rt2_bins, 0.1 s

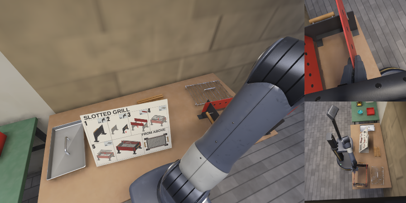R 185 -532 237, -6 -45 -89, -99 13 0, 2. Base. Camera 13 123 785, 62 -24 -75, -36 -93 0

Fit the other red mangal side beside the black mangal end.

0 128 127 123 128 128 128 255 128 128 128
